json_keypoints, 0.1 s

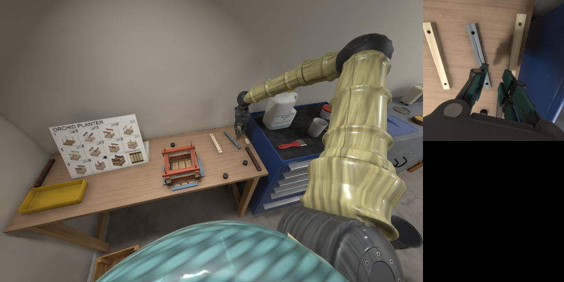R 711 -547 101, -1 1 -100, -43 -90 0, 31. Base. Head -27 46. Camera 122 -38 782, 62 -32 -72, -45 -89 0
{"arm": {"points": [712.4, -547.6, 221.4, 722.1, -523.6, 101.4, 699.9, -569.9, 101.3]}, "base": [0.0, 0.0, 0.000], "head": [-0.472, 0.803]}

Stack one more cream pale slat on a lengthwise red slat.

{"arm": {"points": [723.1, -585.2, 187.6, 731.3, -560.8, 67.6, 715.7, -609.7, 67.5]}}
